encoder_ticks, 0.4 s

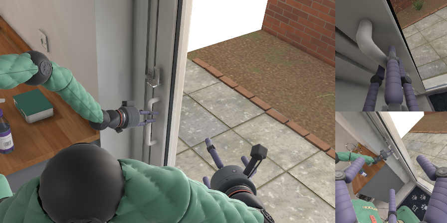R joints 28 -4 20 109 68 68 48, 491 -211 1416, 50 84 -24, 86 -50 3, 102. L joints 27 28 62 55 -33 -42 -1, 718 347 1083, 95 -2 -30, -2 -100 0, 27. Torso joints 447. Camera -34 -643 2041, 51 61 -60, 80 -60 7
2363,2000,2274,3289,2816,2817,2598,102,2355,2364,2749,2674,1676,1574,2031,27,447

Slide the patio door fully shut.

2358,1998,2275,3291,2818,2812,2599,102,2371,2367,2739,2670,1665,1576,2041,0,447
